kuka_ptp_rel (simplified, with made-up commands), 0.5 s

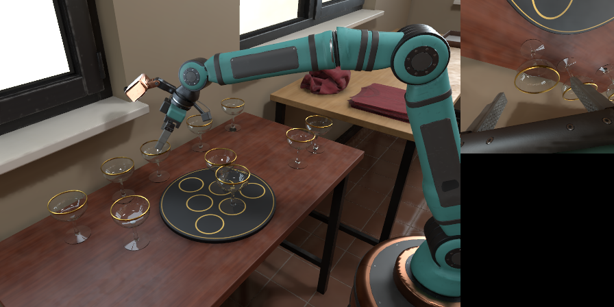R joints -36 18 85 10 46 -19, 768 542 911, 34 40 -85, -76 65 0, 110. Camera -98 1020 1428, 65 -56 -52, -66 -75 -1

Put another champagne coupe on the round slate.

PTP_REL {A1 -0.38, A2 2.59, A3 -0.07, A4 0.20, A5 -2.59, A6 -0.14}
